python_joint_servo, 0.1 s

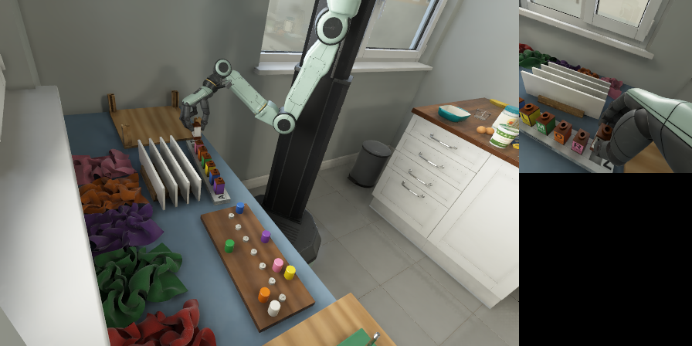R joints 78 6 118 35 -97 -17, 318 -394 117, 23 22 -95, 75 -67 3, 25, tips 20 32 148, 31 77 150, 9 75 150, -13 51 68. Torso joints 630. Base. Camera 1262 152 709, -79 -20 -58, -36 92 17
arm.servo_j([1.355, 0.106, 2.066, 0.611, -1.695, -0.293])
arm.gripper.move(0.025)
arm.move_thumb(0.020, 0.032, 0.148)
arm.move_index(0.031, 0.077, 0.150)
arm.move_middle(0.009, 0.075, 0.150)
arm.move_ring(-0.013, 0.051, 0.068)
torso.move(0.630)
base.move(0.000, 0.000, 0.000)

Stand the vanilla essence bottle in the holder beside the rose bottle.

arm.servo_j([1.365, 0.085, 2.005, 0.602, -1.633, -0.358])
arm.gripper.move(0.010)
arm.move_thumb(0.022, 0.050, 0.144)
arm.move_index(0.030, 0.069, 0.148)
arm.move_middle(0.008, 0.065, 0.146)
arm.move_ring(-0.013, 0.050, 0.069)
